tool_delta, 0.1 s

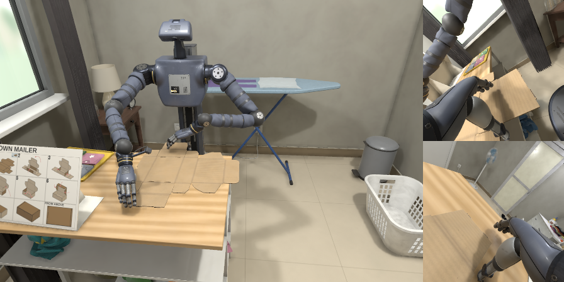R -348 719 875, 6 97 -24, 24 -25 -94, 96, tips 15 -12 123, 21 106 124, 4 106 125, -13 107 122, -28 105 102. L -202 722 1304, -24 97 0, 97 24 3, 96, tips 15 13 123, 21 -106 124, 4 -106 125, -13 -107 122, -28 -104 102. Base. Camera 745, -2 47 88, 100 3 0

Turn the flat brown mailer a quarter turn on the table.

R500499502500500500500t500500500i500499500m500500500r500500500l499500500 L499500500500500500500t500499500 B500500500
